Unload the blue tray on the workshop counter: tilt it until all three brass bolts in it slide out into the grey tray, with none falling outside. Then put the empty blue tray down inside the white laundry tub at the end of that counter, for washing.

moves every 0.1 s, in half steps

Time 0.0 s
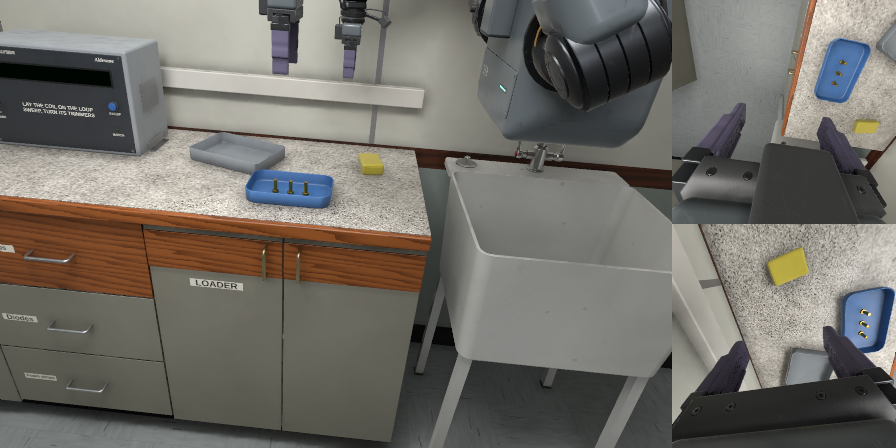C530 R513571591500600500493500400094e582473585 L479547480500600500507500600094e530453418

hold
B502503504
B508510514
B516519529
B524529542
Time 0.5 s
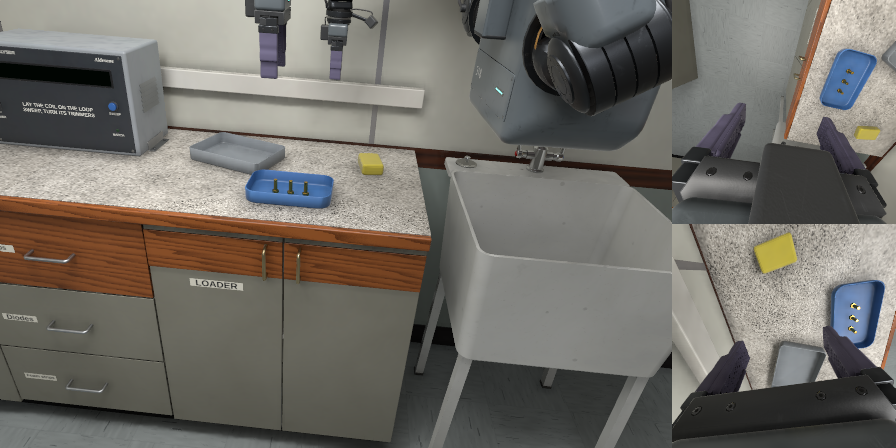C530 R503571584500600500497500400094e573473581 L475547471500600500503500600094e528453412

B530537553
B534543562
B537547569
B539549571
B539550571
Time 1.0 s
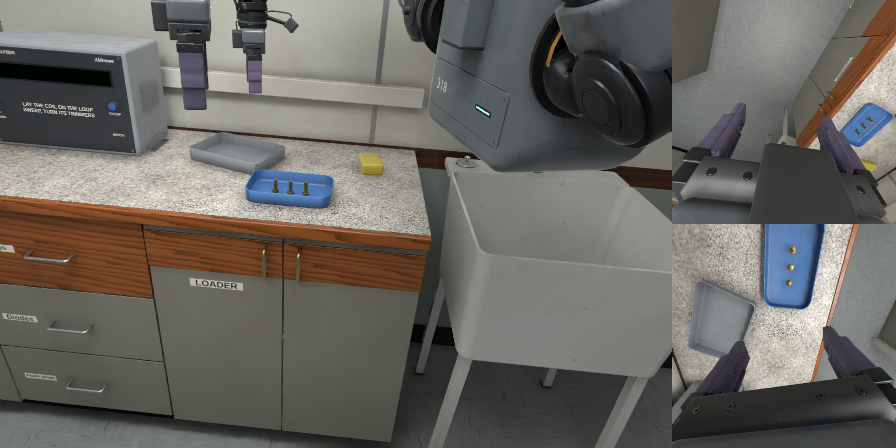C530 R450571529500600500524500403094e523473549 L452547413500600500476500597094e520453374

B536547567
B533543562
B529536553
B523528542
B516519529
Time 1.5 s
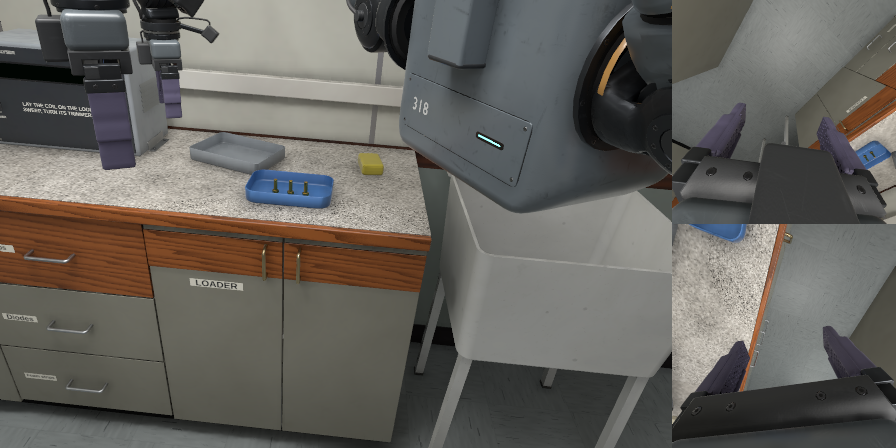C530 R421571479500600500543500410094e486473510 L447546365500600500457500590094e521453339

B508510514
hold
hold
hold
hold
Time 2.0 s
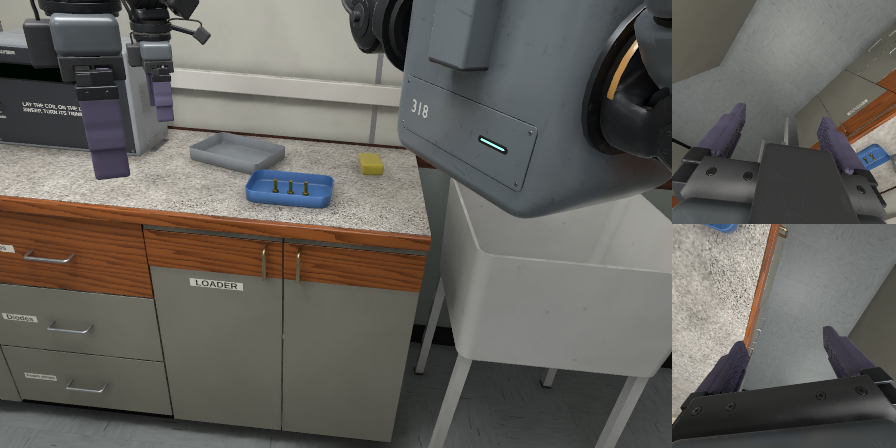C530 R420571476500600500544500410094e483473506 L447547363500600500456500590094e522453335

hold
R503500503500500500495
R509506518500498500500
R520514535502494499487
R534522558503484495500
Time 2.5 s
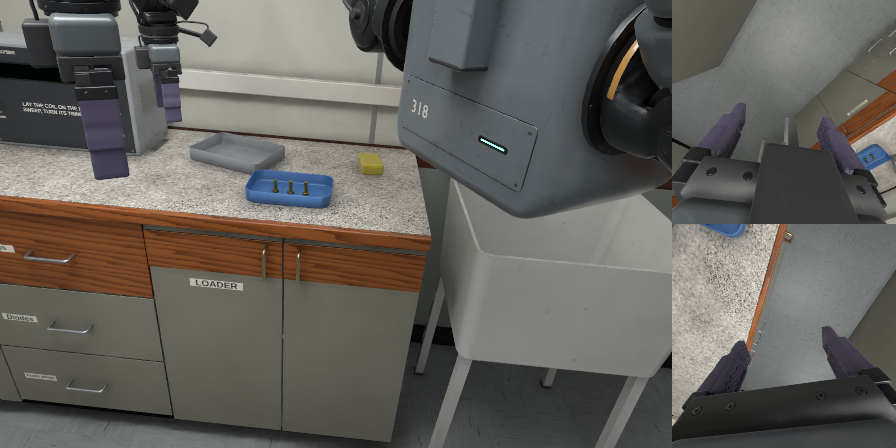C530 R423573481501600501547500412084e485473507 L447547363500600500456500590094e522453335

R542528574504474492481
R547534583505468491500
R548538585508464491492
R549544586510462490500e512486496
R549548586511462491492e506488495
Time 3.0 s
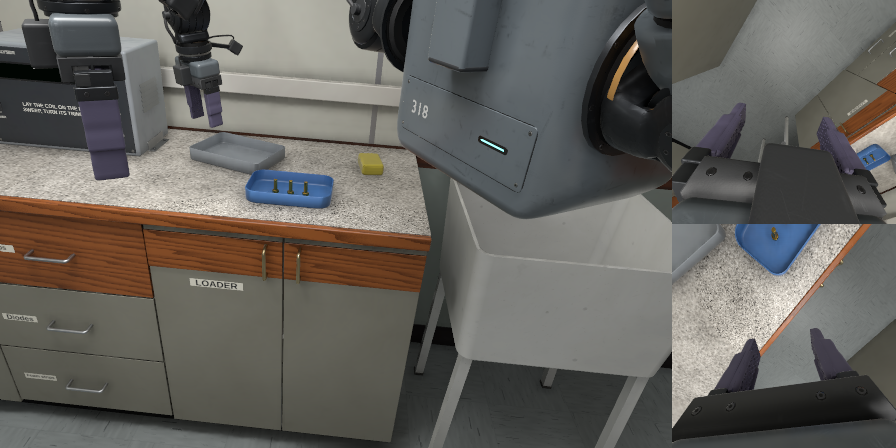C530 R436583504509599509573500432058e491472509 L447547362500600500456500590094e522453335

R549552586511462491500
R547556583511460491491
R542562581512458493500
R540568575513458494492
R535574569515456496500
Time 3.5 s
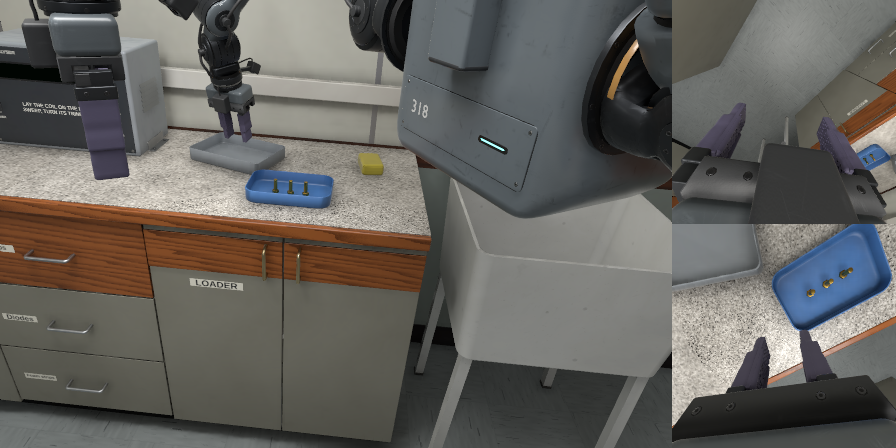C530 R448601526509597523594499465040e489474510 L447547363500600500456500590094e522453335

R529576559515456496500
R521576545513460497500
R514570530510468500500
R507556515507482499500
R502542506503492500500
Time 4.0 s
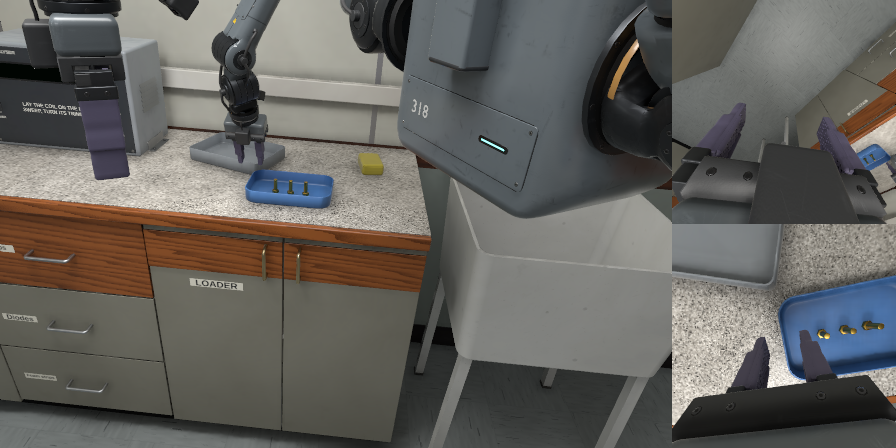C530 R452619535503594534600499492040e484485514 L447547362500600500456500590094e522453335

R498524501501498502500
hold
hold
hold
R500518497
R499538496
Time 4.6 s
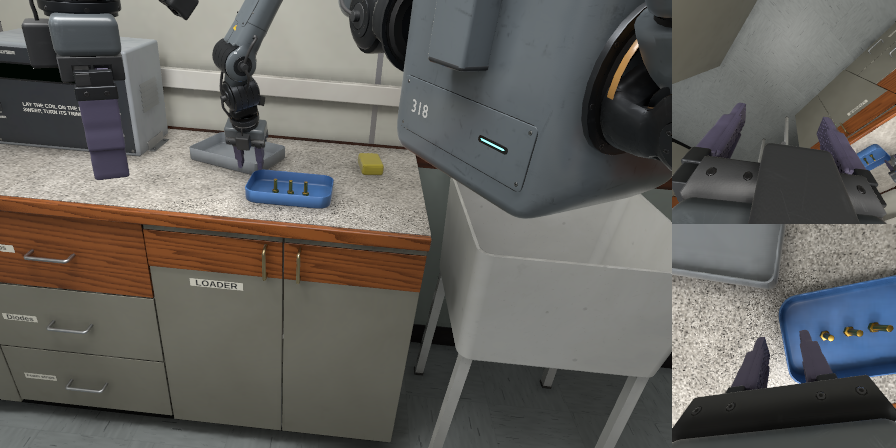C530 R452622535503594534600500493040e483489515 L447547363500600500456500590094e522453335

R498550494
R496550495
R497542497
R499532498
R500518500
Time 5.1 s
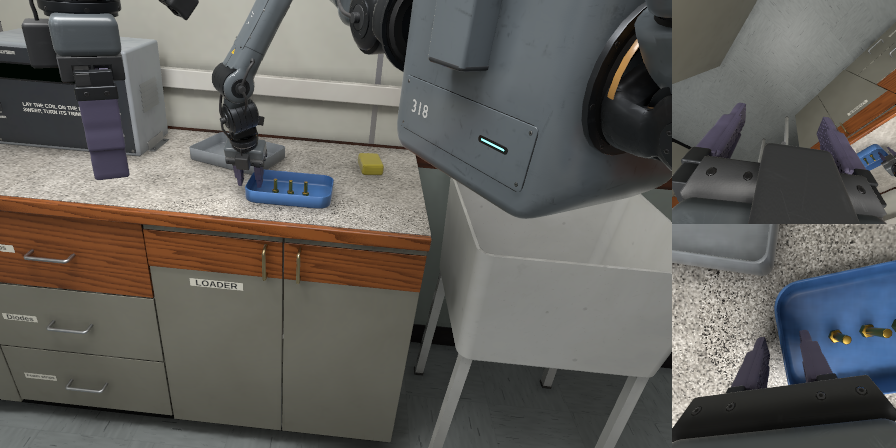C530 R452633534503594534600500493040e481501517 L447547362500600500456500590094e522453335

hold
hold
R500498500500498500460
hold
R500500500500500500500
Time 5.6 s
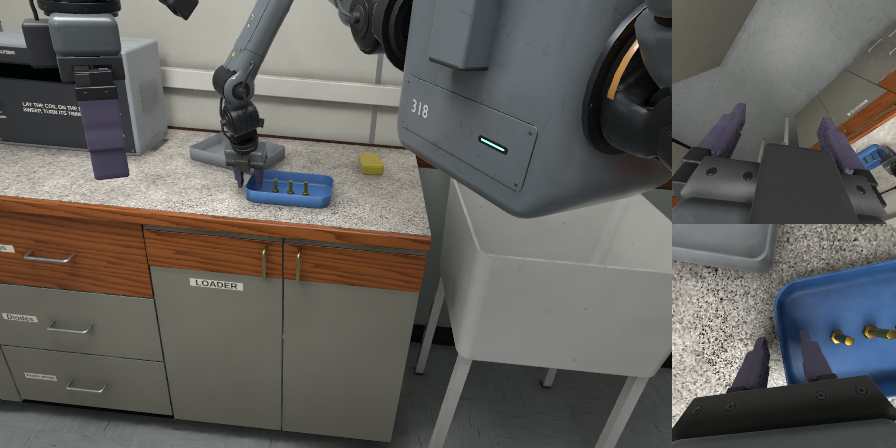C530 R452635534502594534600500494040e481501518 L447547363500600500456500590094e522453335

hold
hold
hold
hold
hold
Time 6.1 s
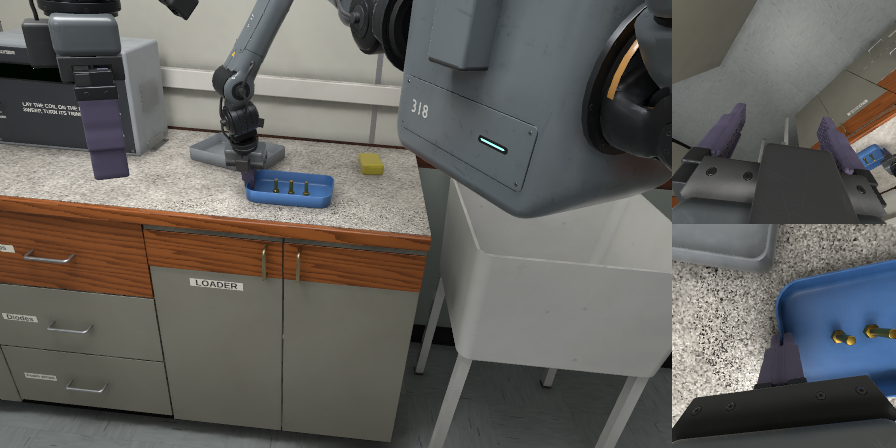C530 R452635534503594534600500493002e481501518 L447547363500600500456500590094e522453335

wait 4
R501500502
hold
hold
hold
R500480500
R497456503
R486434511
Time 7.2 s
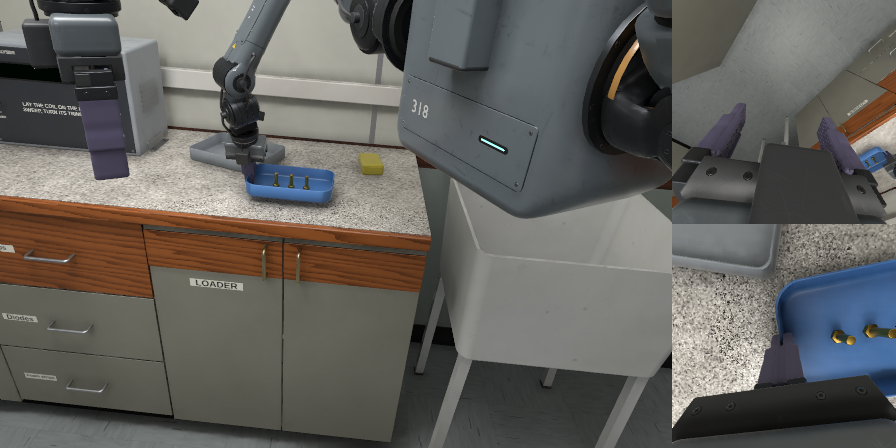C530 R451629535502594534600500493002e481497517 L447547362500600500456500590094e522453335

R474422521500498500500
R458434537500496500500
R443456551500494497500
R433478557500494497500
R430492559500494500500
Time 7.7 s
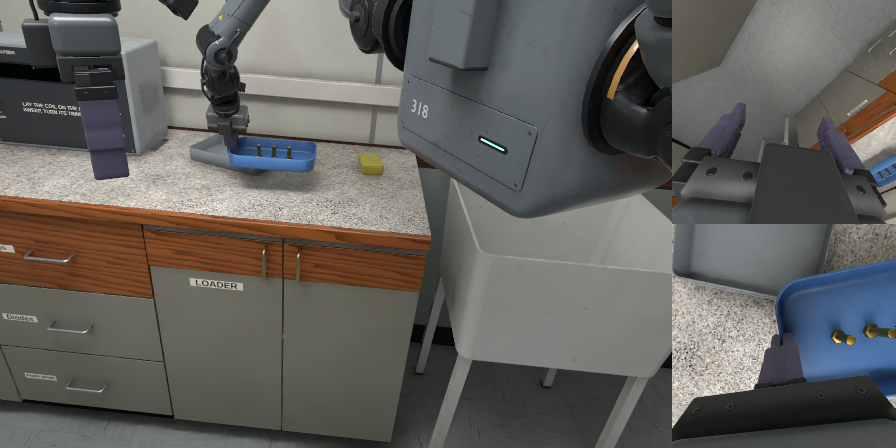C530 R437616547501594534600500498002e482490515 L447547362500600500456500590094e522453335

R431500561500494500500e480544504
R434500558502494499500e478548502
R447500545
R464498532500498500500
R483500517
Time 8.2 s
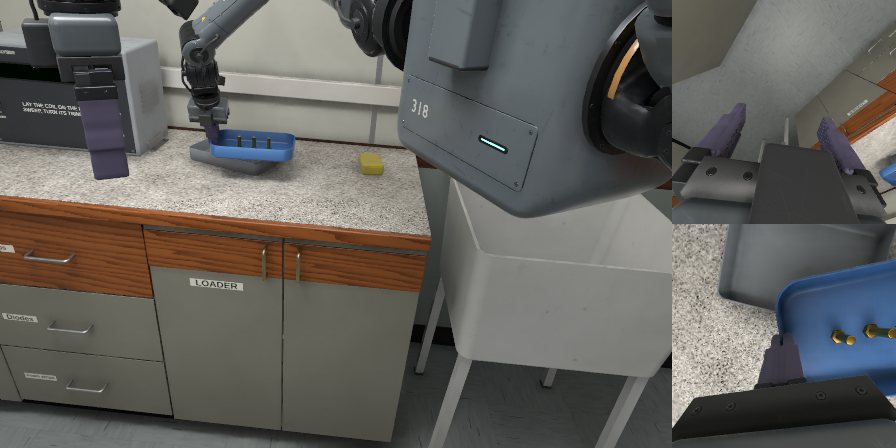C530 R423616559500594534600500501002e477502516 L447547362500600500456500590094e522452335

hold
R500498500
R500498500502500499500
hold
hold
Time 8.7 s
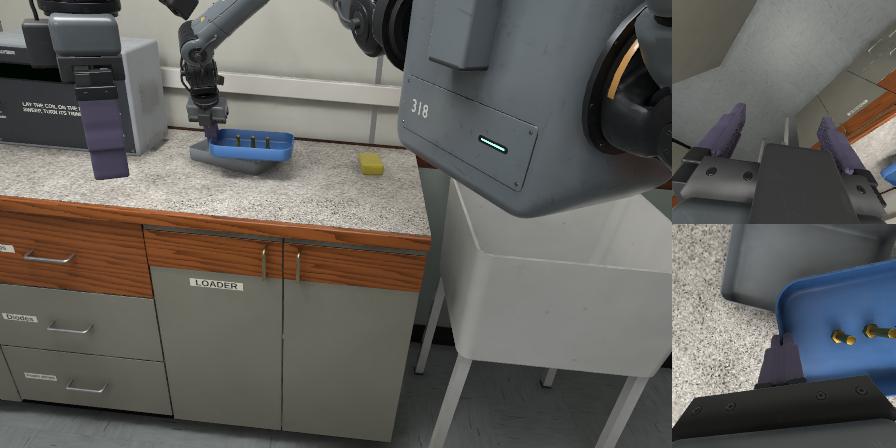C530 R423616559500594534600500502002e477503516 L447547362500600500456500590094e522452335

R481498515500498500500
R464496529500496500500
R465492530500498503500
R473490527501498504500
R472490525501496504500
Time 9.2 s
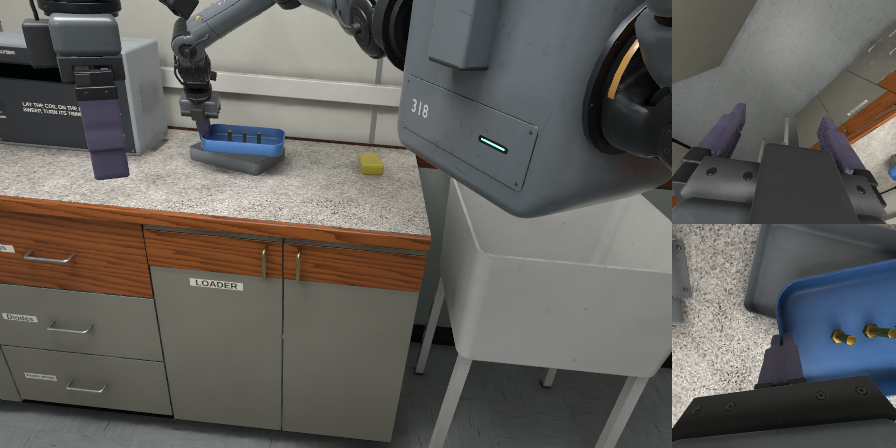C530 R415615566496594534600503504002e476510516 L447547362500600500456500590094e522452335

R472490525500498503500
R474490526500498503500e488516494
R466480535500498510500e479496486
R444460548499494518500
R440448553499494524500
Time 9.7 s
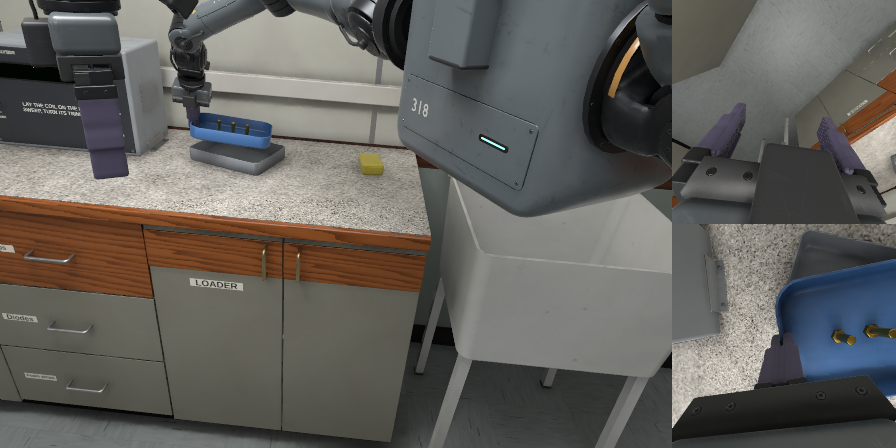C530 R404608576485593533599514508002e472513514 L447546362500600500456500590094e522452335

R455448546499496527500
R467450539500498526500e532524523
R479462528502498519500e532542521
R493482508499498508500e523554510
R495494494497498505500e517548505
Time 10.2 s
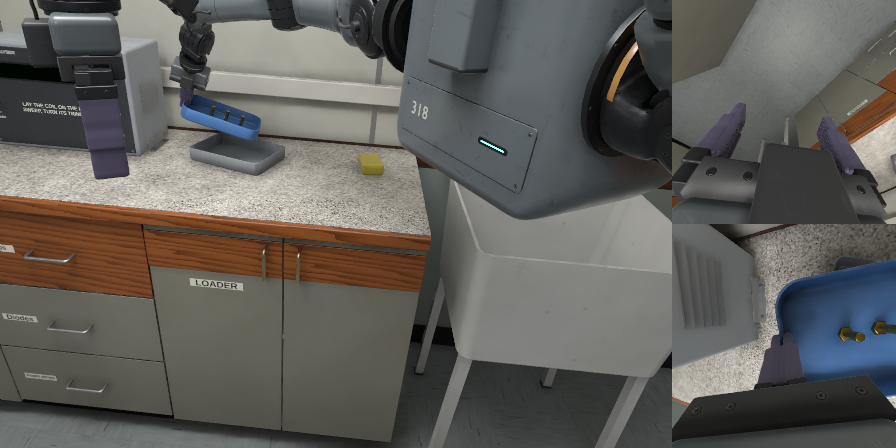C530 R397599583468589532595531509002e478522518 L447546363500600500456500590094e522453335

R497492500498498507500e519538508
R502486509498498510500
R503478510497498513500
R499474508498500514500
R499472508500500516500
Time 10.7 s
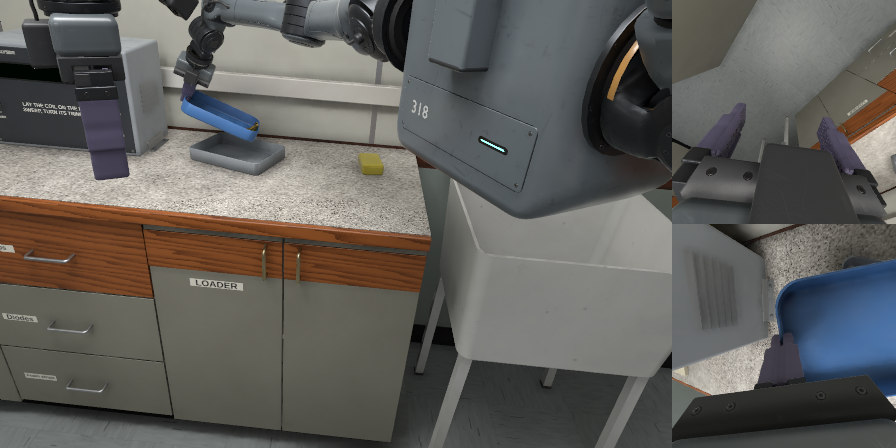C530 R398595585458586530591541510002e486530521 L447547362500600500456500590094e522453335

R504466505498500520500
R511462504497500525500
R519458505497500531500
R525454506496500534500
R529456505495500535500
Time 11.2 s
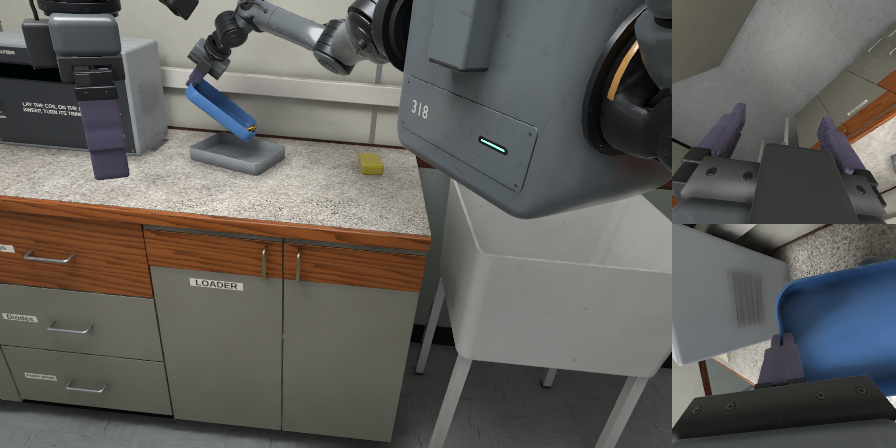C530 R403584587436572528576564508002e504543524 L447547362500600500456500590094e522453335

R531458503496500537500
R534464504496500537500
R537468504496500537500
R538470505496500537500
R542476505496500537500
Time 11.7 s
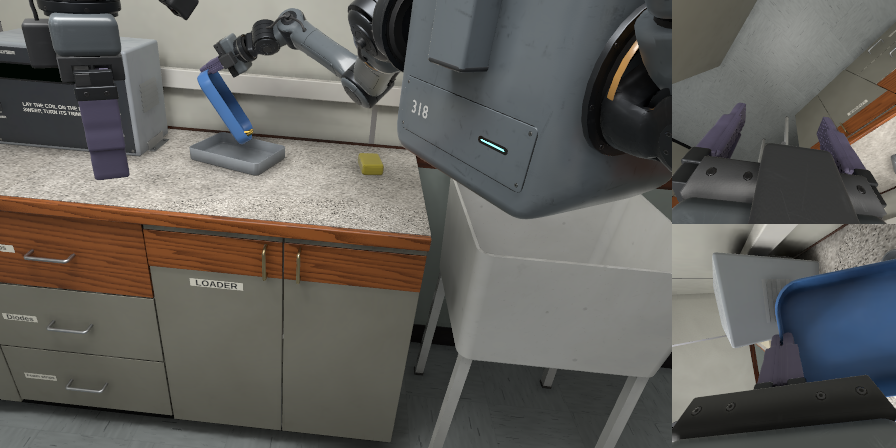C530 R413574588415546526549587505002e521559520 L447547362500600500456500590094e522453335

R545482505496500537500
R547490504498500535500
R548494505498500535500
R551500505496500537500
R555506507496500537500
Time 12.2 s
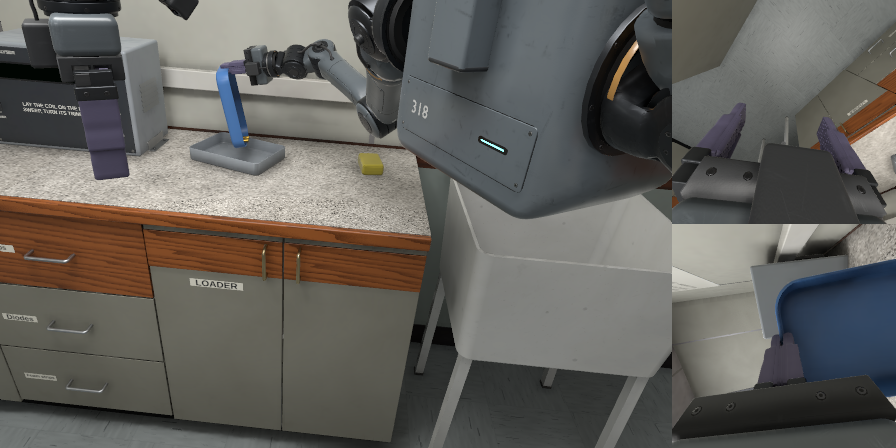C530 R426573589404515525516599502002e530572510 L447547362500600500456500590094e522453335

R556510506496498537500
R555512507496498534500
R551512505497500531500
R545512505497500528500
R541512503498500522500
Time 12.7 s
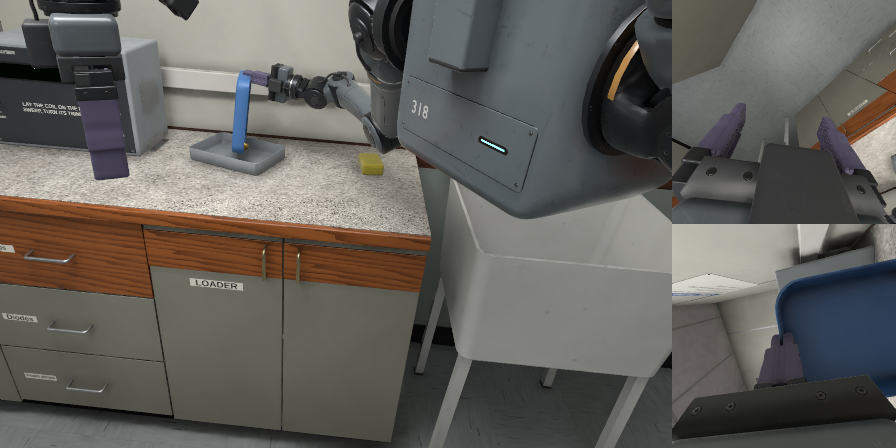C530 R441576591404487524486599499002e534579503 L447547362500600500456500590094e522453335

R538510505498500520500
R535508505498500520500
R535510505496500521500
R535510505496500521500
R535512505498500520500
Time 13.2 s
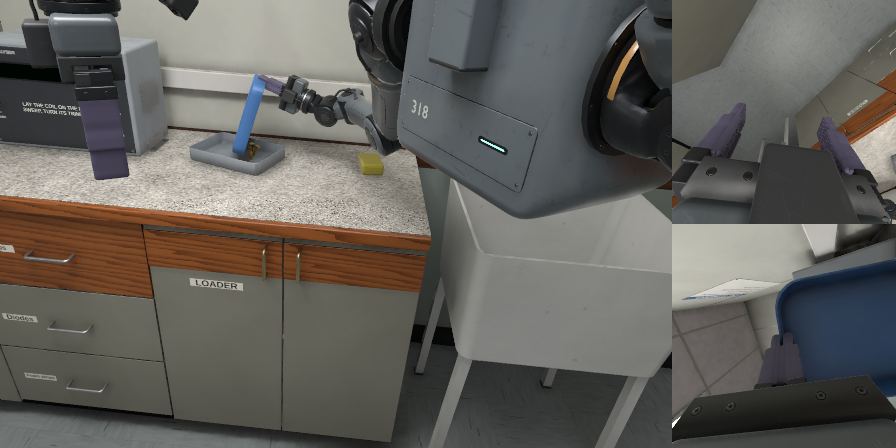C530 R451579592408469525468595496002e535580502 L447547362500600500456500590094e522453335

R534512504498500520500
R534514504498500520500
R532516502498500520500
R528514503498500517500
R521510504500500513500e490486516
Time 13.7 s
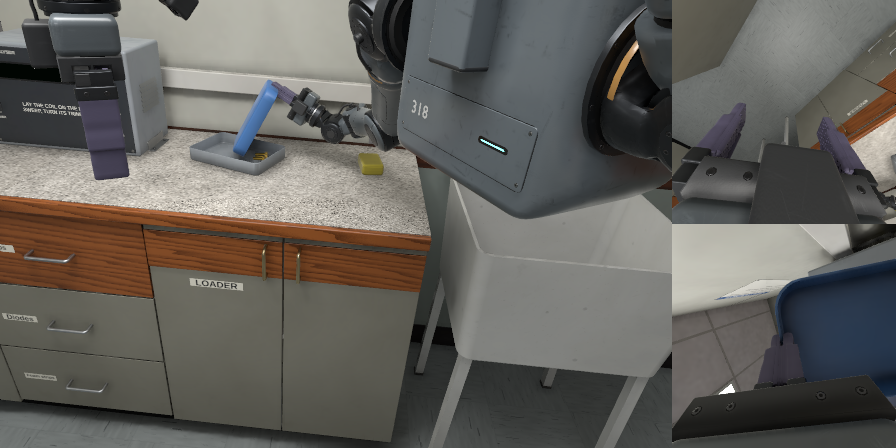C530 R459583593415455525452587495002e534578504 L447547362500600500456500590094e522453335

R510506502501500507500e492488512
Re495496504
hold
hold
R497476500
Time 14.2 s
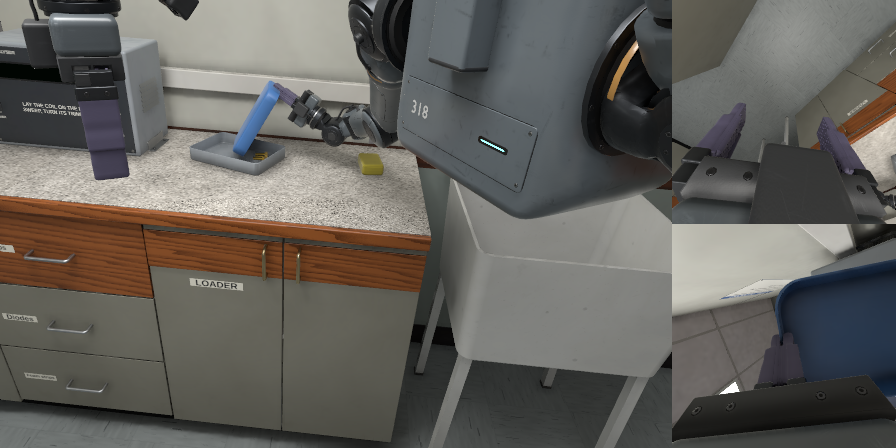C530 R460583593416453525450587495002e533577506 L447547362500600500456500590094e522453335

R496454498501500494500
R487444497502498486500
R480442491502498478500
R462442479505494468500
R450450463506488459500
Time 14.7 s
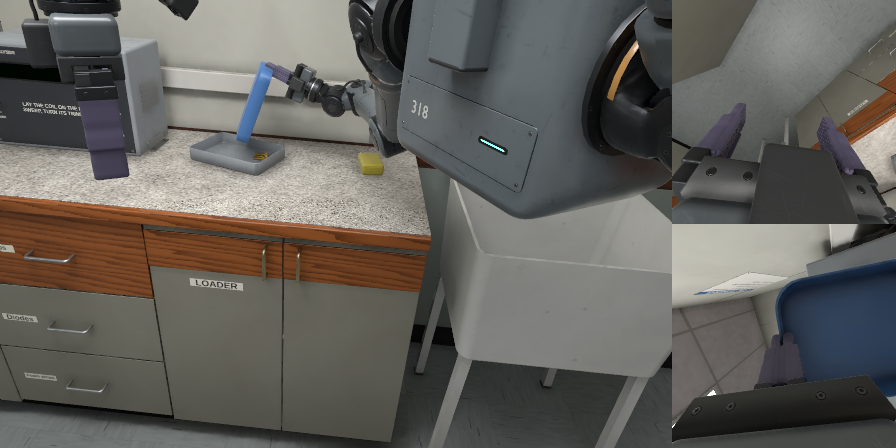C530 R453568589407471521470595496002e537581500 L447547362500600500456500590094e522453335

R438462445509484454500e516488507
R432478432511484453500e513484513
R429492421511482453500e511480517
R429498418512482452500e507472525
R429504416514482453500e501466533
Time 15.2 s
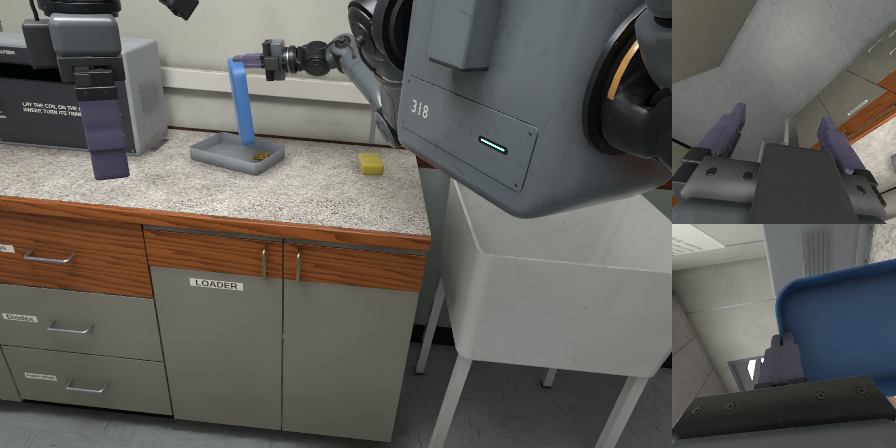C530 R434564569401515505515599505002e540576505 L447547363500600500456500590094e522453335

R433512413516482453500e493462536
R436522411516482453500
R437528409519482454500
R440536407520482455500
R443544407522484457500
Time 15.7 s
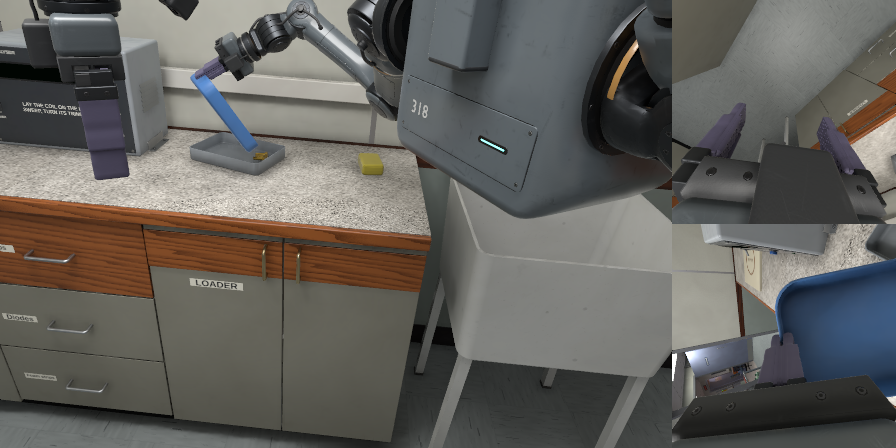C530 R417572544417555496553581527002e535564515 L447547363500600500456500590094e522453335

R449552408523484458500
R453556410521484460500
R458560410523484461500
R463564412525484461500
R467568414527484463500
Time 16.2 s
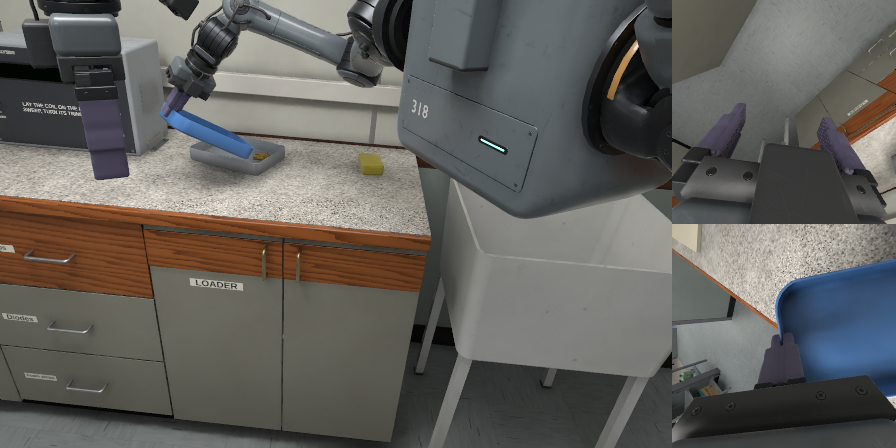C530 R405588520444582502571548552002e517550524 L447547362500600500456500590094e522453335

R469570417525484464500
R473572419526484466500
R478570425526486469500
R484568436526486471500
R490560449523488474500
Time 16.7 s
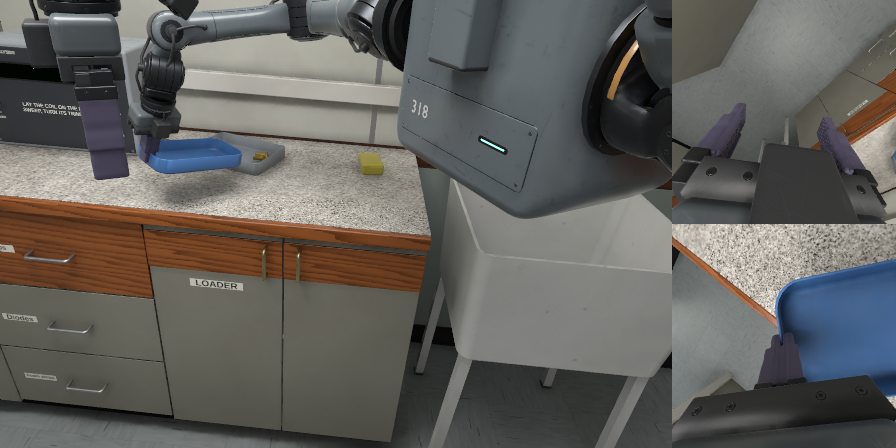C530 R399608500469593518572511569002e487528522 L447547362500600500456500590094e522453335

R496546467518490481500
R499532480513492487500e432438454
R501516489
hold
hold
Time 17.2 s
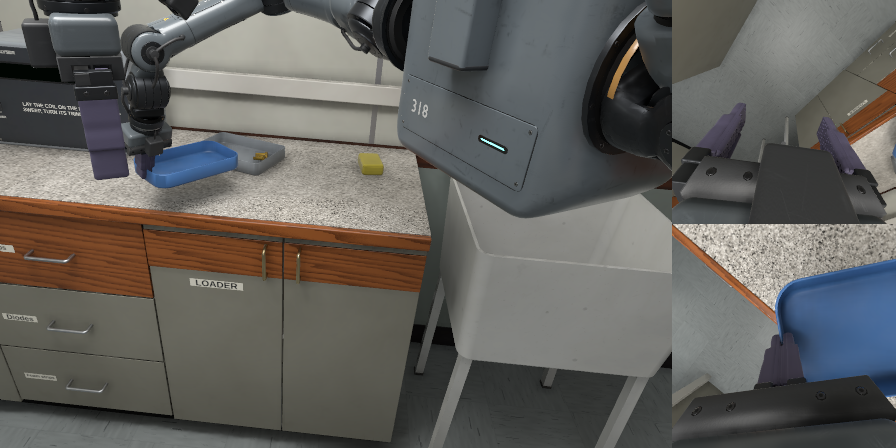C530 R399614496475594524569500572002e471514513 L447547363500600500456500590094e522452335

hold
R500500500
R500500500502500499500
B498500497
B493502490
B486505480
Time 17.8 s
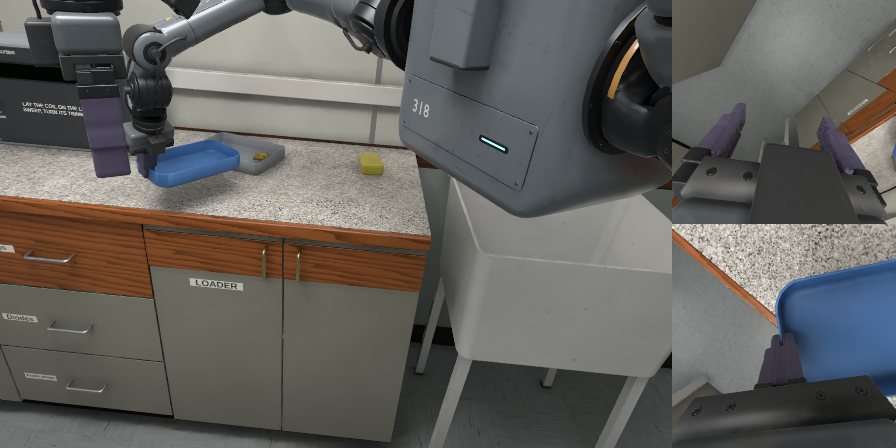C530 R401613498476594525570499571002e473513514 L447546364500600500457500590094e522452336

B478508469
B471511459
B465514450
B460516442
B455518435
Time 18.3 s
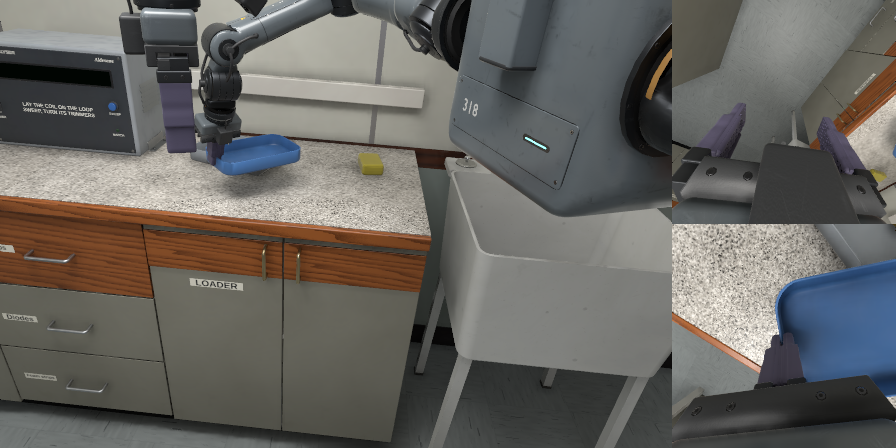C530 R438613523480594528581499559002e512514527 L462547384500600500473500596094e530453343

B451520430
B449522426
B448522423
B446523421
B447523422
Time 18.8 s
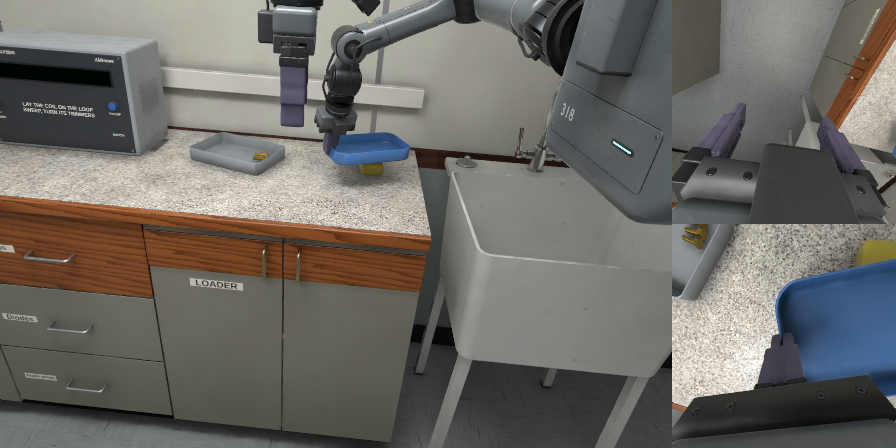C530 R510613552489594533594500534002e582514535 L493547411500600500501500600094e548453353

B448522424
B450521428
B453519433
B458517438
B463515445
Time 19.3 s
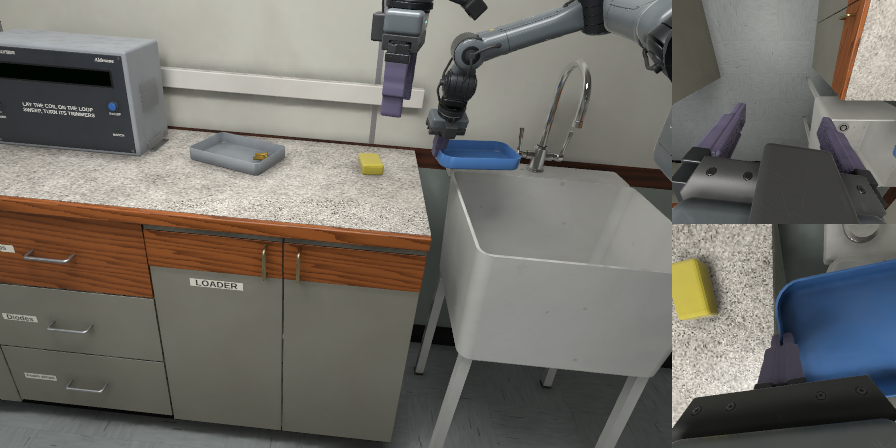C530 R583614558498594534600500507002e648514523 L529547427500600500528500596094e566453357

B468513454
B474510463
B482507473
B489504484
hold
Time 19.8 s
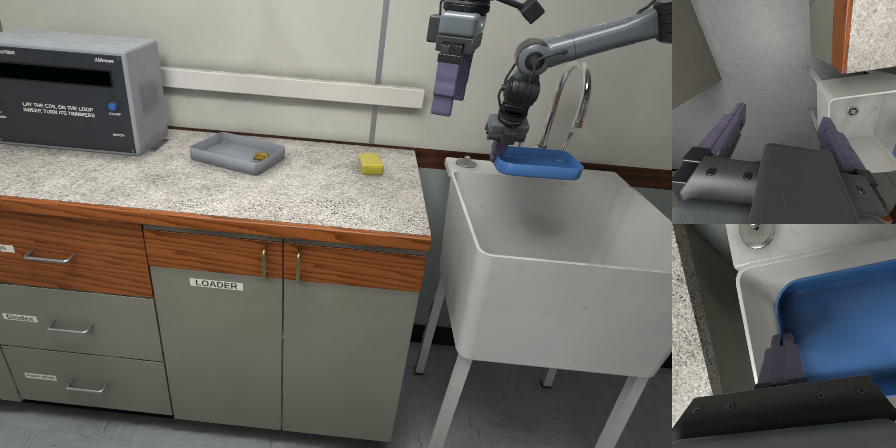C530 R617614555502594534600500494002e677514511 L547547431500600500540500592094e575452357

hold
hold
hold
hold
hold
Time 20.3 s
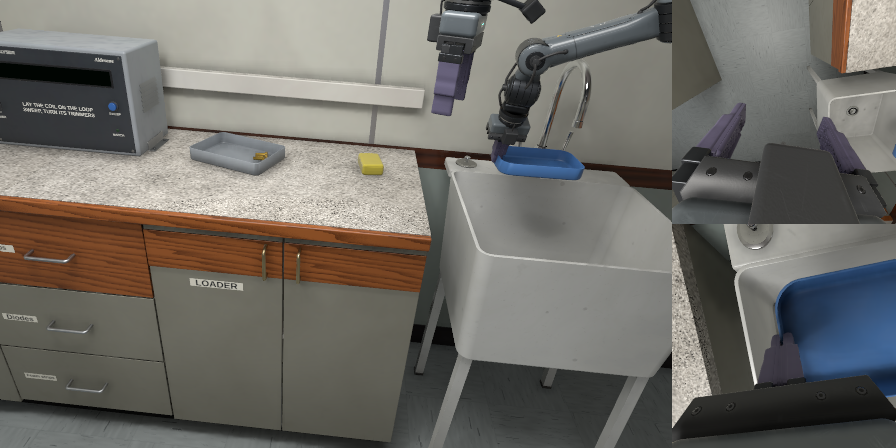C530 R617614555503594534600499494002e677514511 L547547432500600500540500592094e574452357

R502502499
R512510486
R524522473
R536540458
R542554451
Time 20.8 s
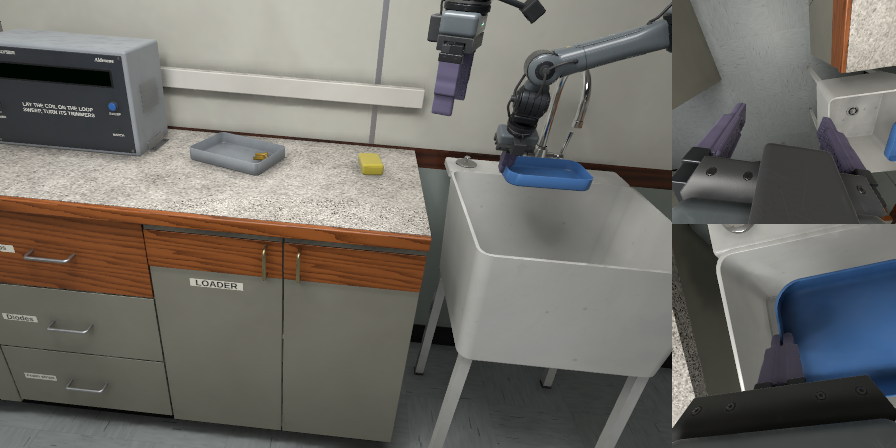C530 R623620548503594535600499494002e683518510 L547547432500600500540500592094e574452357

R546564445
R546570445e543544480
R545574448e536540481
R542574451e538546477
R540578455e526546479
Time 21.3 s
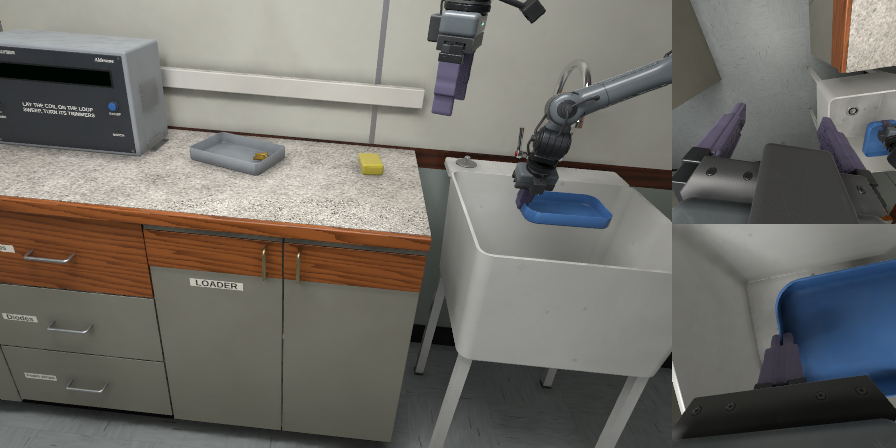C530 R635640534503594534600499494002e694531504 L547547432500600500540500592094e574453357

R534582460e522546480
R524588473e517566473
R516596482
R505598491
R502598496
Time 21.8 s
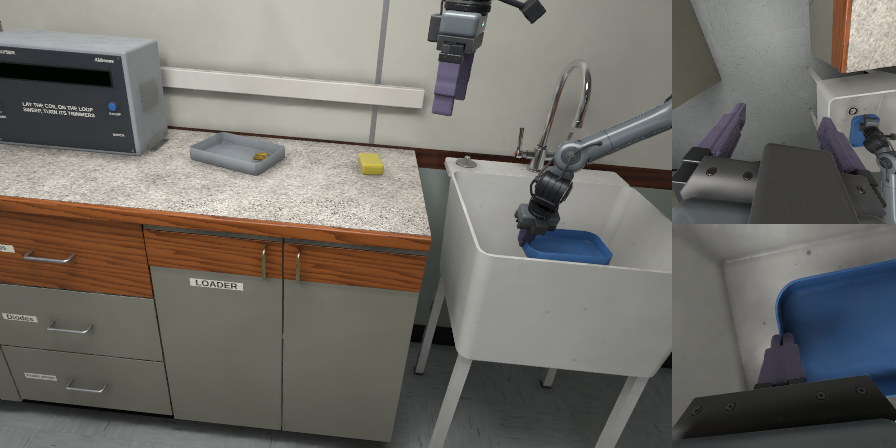C530 R640666528503594534600499494002e698550496 L547547431500600500540500592094e575452357

R500598500
R500598500500500500500
R500598500
R501596502
R501590502
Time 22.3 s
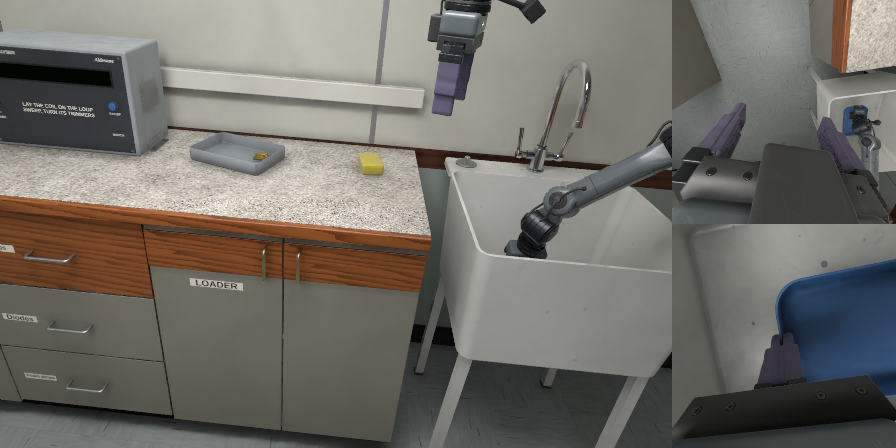C530 R639693528503594534600499495002e690571486 L547547431500600500540500592094e575452357

R503580500
R504566502
R503552503
R501542502
R500534500
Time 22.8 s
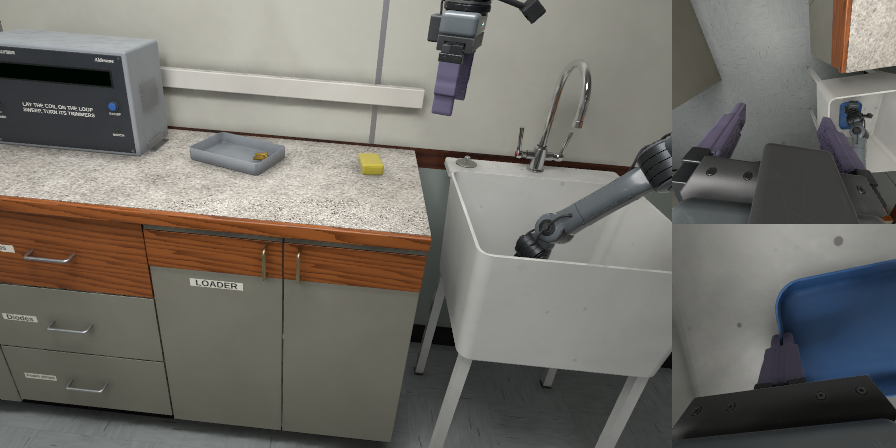C530 R639709528503594534600499495002e679582480 L547547432500600500540500592094e575452357

R502520499
R501506502
hold
hold
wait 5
R498502501
